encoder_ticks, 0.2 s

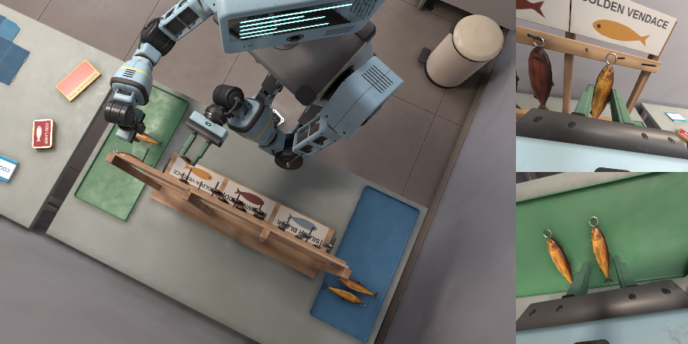R joints 63 29 -36 88 45 -105 -81, 535 -253 59, 0 1 -100, -92 -39 -1, 42. L joints 51 -7 -57 121 -62 -92 -138, 481 18 348, 97 23 -2, 23 -97 0, 30. Torso joints 430. Base. Camera 520 329 1447, -13 -13 -98, -71 70 0
2769,2373,1634,3049,2558,854,1123,42,2625,1964,1395,3428,1344,1005,473,30,430,0,0,2048

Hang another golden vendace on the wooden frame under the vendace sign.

2759,2374,1628,3019,2549,887,1105,42,2643,1937,1400,3386,1346,1012,483,28,430,0,0,2048
